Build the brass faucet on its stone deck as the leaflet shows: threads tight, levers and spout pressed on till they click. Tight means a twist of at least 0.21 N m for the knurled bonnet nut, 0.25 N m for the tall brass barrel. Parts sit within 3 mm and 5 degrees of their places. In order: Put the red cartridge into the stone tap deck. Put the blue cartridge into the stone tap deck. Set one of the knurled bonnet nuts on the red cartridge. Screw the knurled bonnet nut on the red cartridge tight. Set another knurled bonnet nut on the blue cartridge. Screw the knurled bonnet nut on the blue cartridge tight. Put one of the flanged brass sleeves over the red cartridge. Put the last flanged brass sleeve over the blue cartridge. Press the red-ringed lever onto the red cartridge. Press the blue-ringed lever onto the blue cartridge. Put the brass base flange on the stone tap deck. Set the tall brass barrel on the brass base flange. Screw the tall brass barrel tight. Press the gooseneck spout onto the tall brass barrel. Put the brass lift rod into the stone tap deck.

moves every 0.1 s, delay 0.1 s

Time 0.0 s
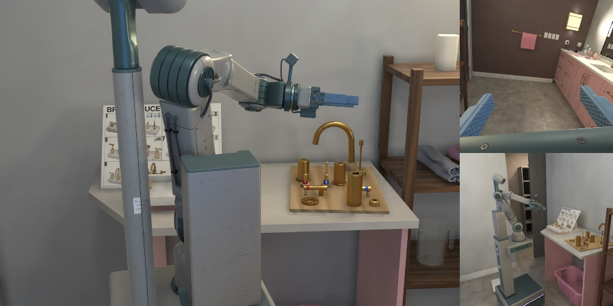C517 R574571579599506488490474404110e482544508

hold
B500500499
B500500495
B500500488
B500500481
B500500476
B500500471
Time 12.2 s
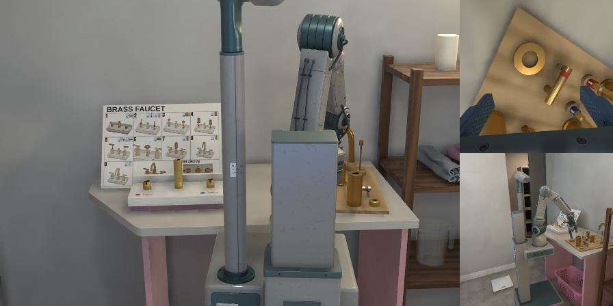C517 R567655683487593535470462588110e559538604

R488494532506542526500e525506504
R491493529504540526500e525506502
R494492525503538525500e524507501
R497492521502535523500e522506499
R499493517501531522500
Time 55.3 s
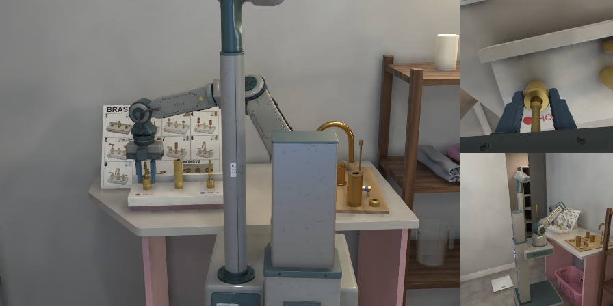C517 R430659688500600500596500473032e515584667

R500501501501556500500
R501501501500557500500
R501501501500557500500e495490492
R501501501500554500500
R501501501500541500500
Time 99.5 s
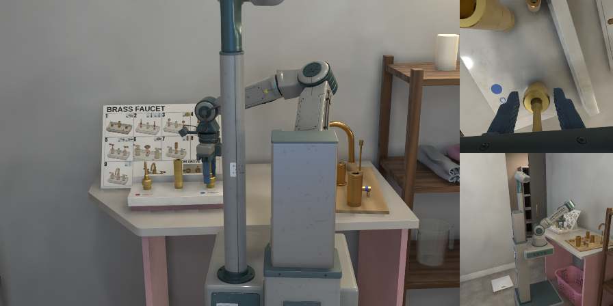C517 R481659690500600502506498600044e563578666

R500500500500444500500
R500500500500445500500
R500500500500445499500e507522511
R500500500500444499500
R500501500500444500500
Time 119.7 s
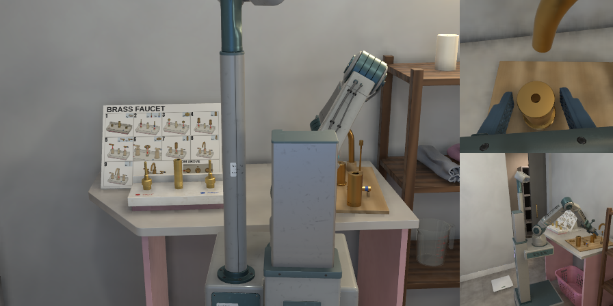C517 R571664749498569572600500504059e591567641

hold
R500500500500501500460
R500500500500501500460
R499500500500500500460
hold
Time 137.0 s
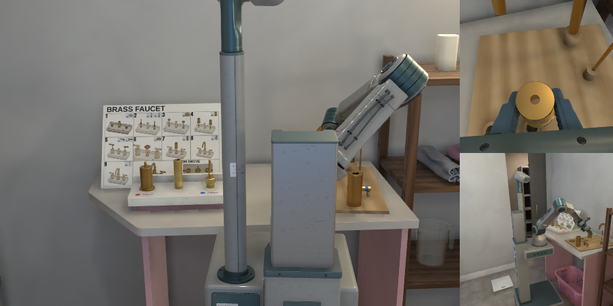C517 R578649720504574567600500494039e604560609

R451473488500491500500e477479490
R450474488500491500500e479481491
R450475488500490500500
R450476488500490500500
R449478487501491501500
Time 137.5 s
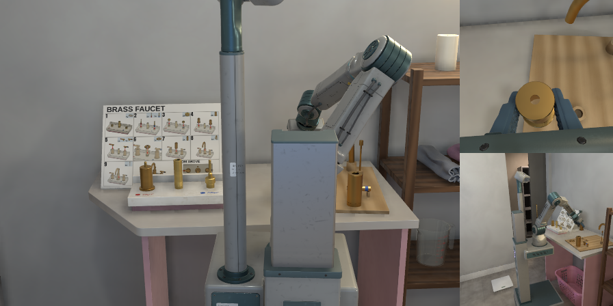C517 R552635712493574567599500511039e594551605

R448479487500491501500
R448480487500491500500e494498503
R448480488500491500500
R447482487500491500500
R447484486500491500500
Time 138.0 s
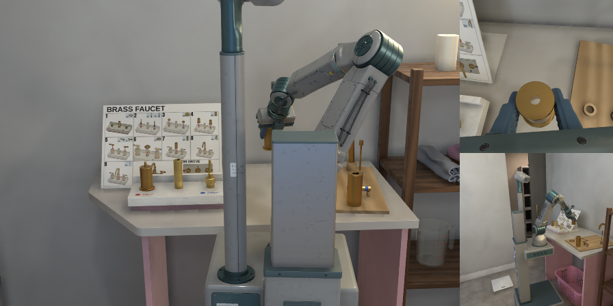C517 R524624705482574565596500527039e588548606

R446486486500491500500
R445488487500491501500
R445492487500491501500
R446496486500491500500
R451506486500491500500
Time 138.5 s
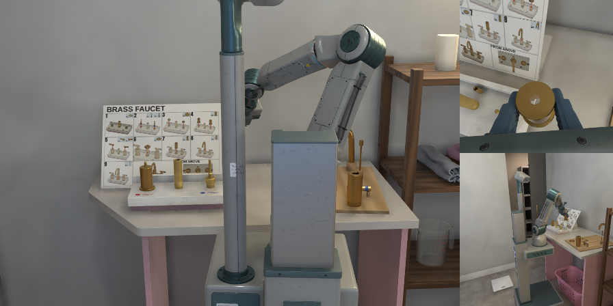C517 R495618697471574561591500542039e577544613

R458516489500492501500e462488505
R474523493500494501500e463488500
R489524496501496500500e470491497
R499516499e484496498
R501506500e495499499
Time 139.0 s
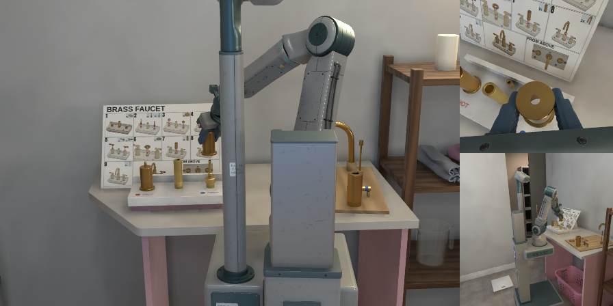C517 R479628692465573558585500552039e560539613

Re500501500
hold
hold
R501512500
R501524501499500500500
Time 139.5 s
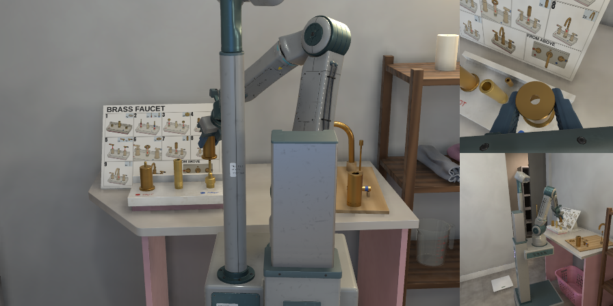C517 R480629693465573558585500552039e558539612

R500532500e483501514
R502535500e506512536
R503536500e520520549
R500533500500500500500e522525550
R499527499
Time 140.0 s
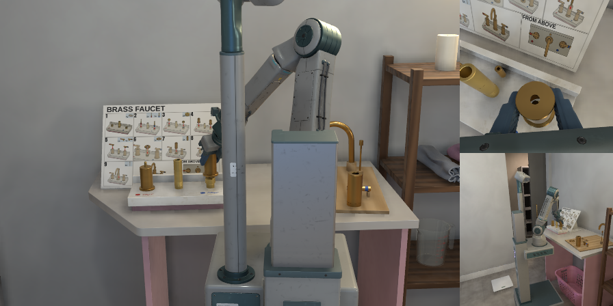C517 R480647693465574558585500552039e559545629

R500526499
R500517501
hold
hold
hold
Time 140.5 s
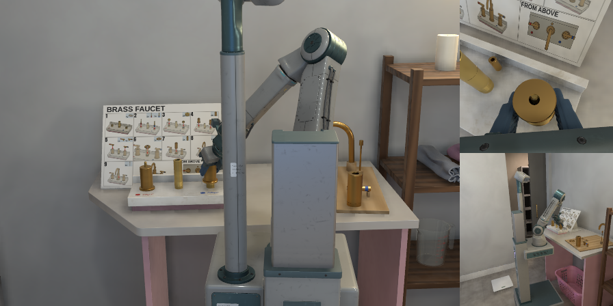C517 R480652693464573558585500552039e562550637

hold
R501504500
R500501500
R500500500
hold
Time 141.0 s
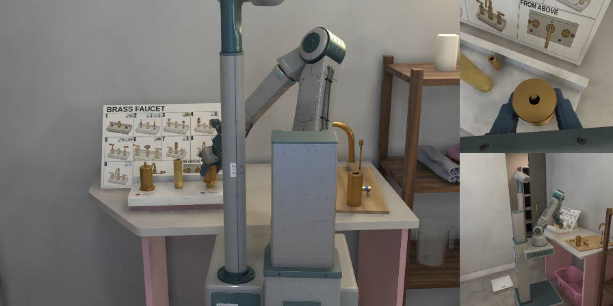C517 R480652692465574558585500552039e561549635

hold
R500500501
R500501502
hold
R500502500
hold
R500502499
hold
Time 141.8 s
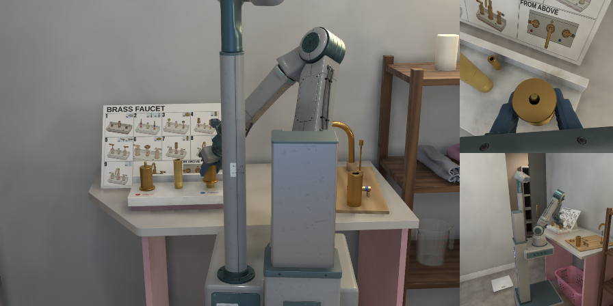C517 R480652693465574558585500552040e561549636

R501503499
hold
R502503500
hold
R502504501
R501504501
hold
hold
R501504500
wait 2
R500505501
R500506502
R499506502
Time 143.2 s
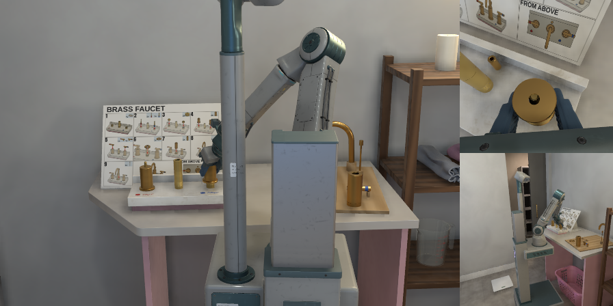C517 R480652693465574558585500552040e561550636

hold
R499506501
R498506500
R499507499
hold
R500507498
R501507498
hold
R502507498
R503507499
R503508500
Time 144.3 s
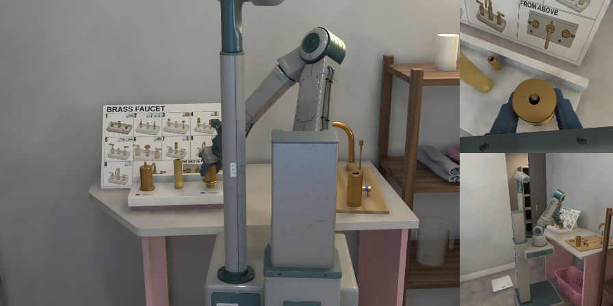C517 R480652693465573558585500552040e561550636

hold
R503508501
R502508502
R501508502
hold
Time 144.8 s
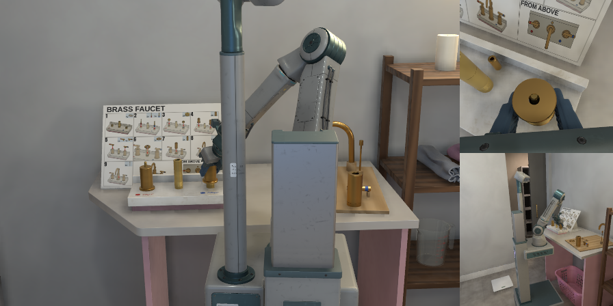C517 R480652693464573558585500552040e561550636

R500509503
R500509501
R500509500
hold
hold
hold
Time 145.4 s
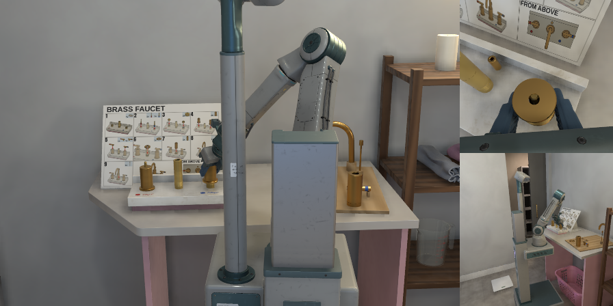C517 R480652693464573558585500552040e561550637

R501508500
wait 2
R501503500
R501499500
R501498500498500498500
R500498501497500498500
R500498500496500498500
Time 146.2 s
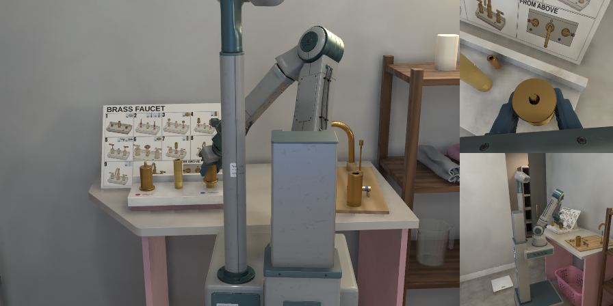C517 R480652693466576556585500552040e559548633

R500498500496500498500
hold
hold
hold
hold
hold
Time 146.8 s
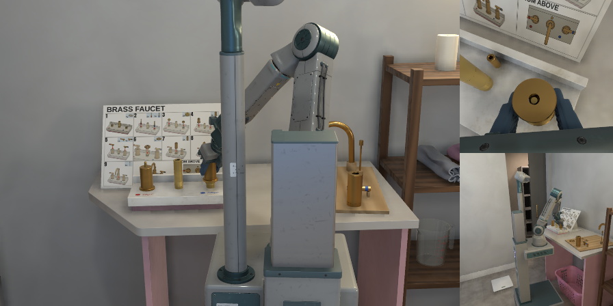C517 R480652693467578553585500552040e556546631

R500501500500500499500
R500503500
R500504500
R500505500
R500505500
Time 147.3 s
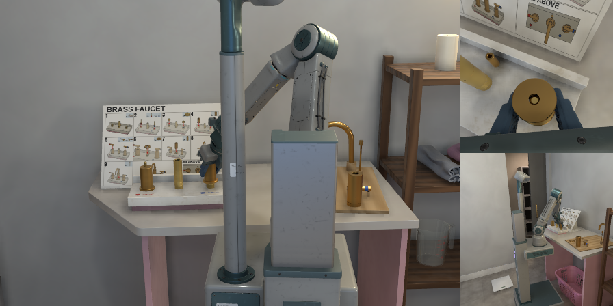C517 R480653693468579553585499552040e556547633

R500504500
hold
hold
hold
R500505500
R500510499
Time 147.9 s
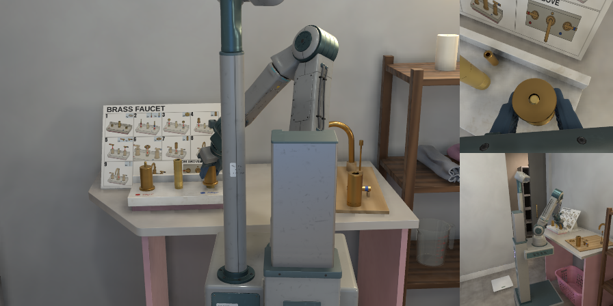C517 R480655693468579553585499552040e556548636

R500510500
R501506500
R500503499
hold
hold
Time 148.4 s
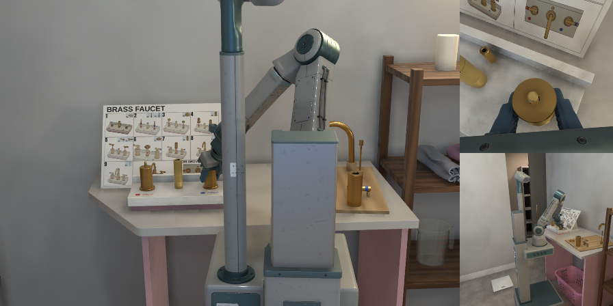C517 R480658693468578553585500552040e558551639

R500501499
R500500500500499499512
hold
hold
hold
hold
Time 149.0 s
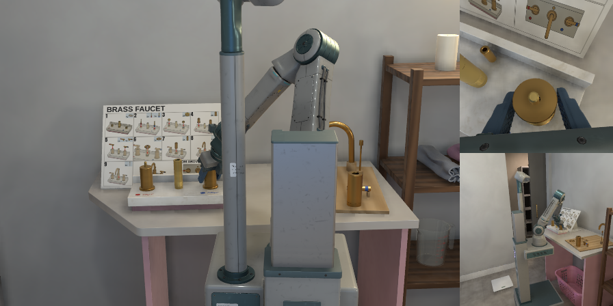C517 R480658693468578553585499553052e557550639

hold
R504485495
R507470490500501500500
R508465488500502500500e484471442
R508468491499503500500e490480450
R509471494499504500540e498487458
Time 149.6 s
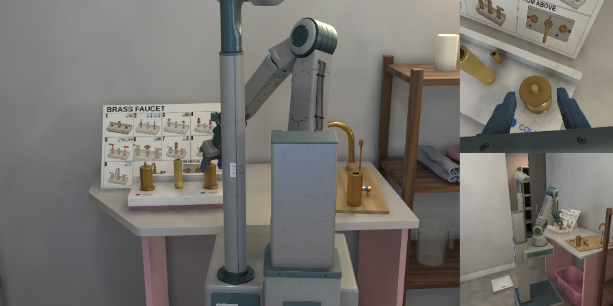C517 R483645689469579554586499551052e553540617

R514475494499505500540e512494472
R520481495499505500532e531502489
R525484498499505500500e545508499
R529484497500506500500e547511498
R539486496500508499500e549514491
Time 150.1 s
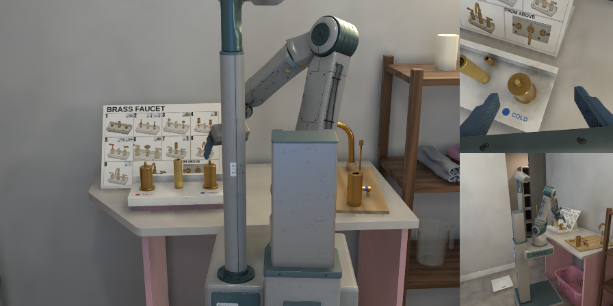C517 R494634687475579555591500542095e569541610

R549489496499510499500e549516484
R554493498498510500500e546517480
R555497498499510500500
R555501498499510499500
R555503499499511499500
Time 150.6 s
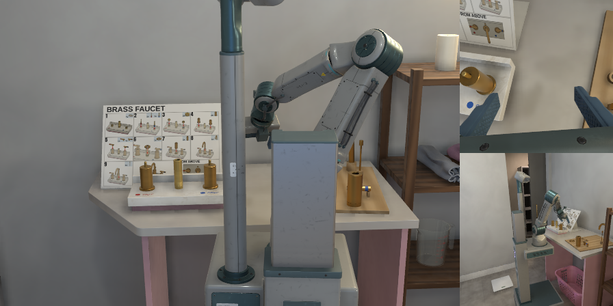C517 R522630686485580558597500525095e593550599

R554507499498511500500
R553509499499511500500
R553512500499510500500
R552516501499510499500
R550522502498510500500
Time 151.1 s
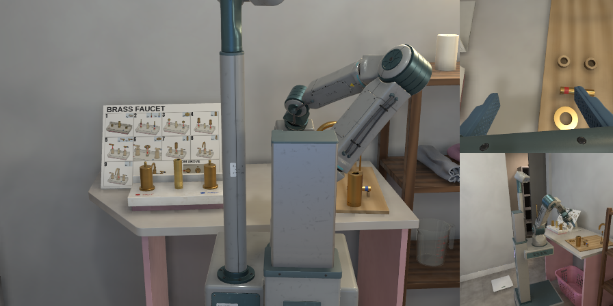C517 R551636686496582558600500506095e604557588

R544527503499510500500
R533533505499510500500
R520537506499508499500
R509534508499505499500
R503525508500502500500
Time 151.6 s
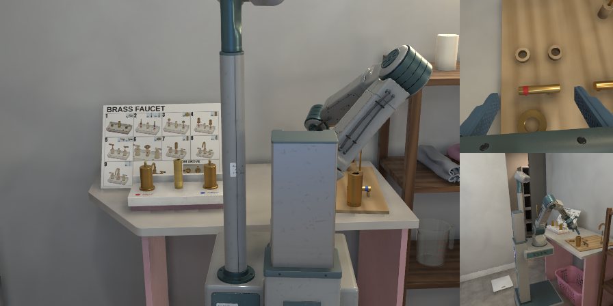C517 R566653690505583556600500492095e604557595

R500513505
hold
hold
hold
R501509503
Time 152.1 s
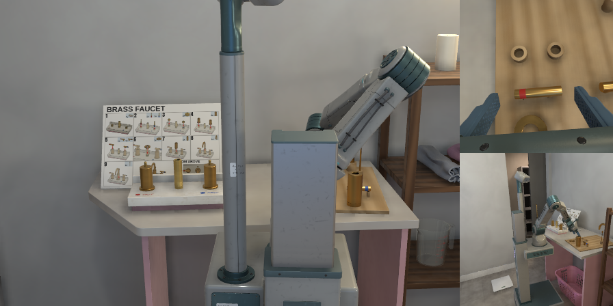C517 R566657691505583556600500491095e605558598

R501518505500499500500
R501522507e517519520
R501519506e516519518
R500515505
R500511504
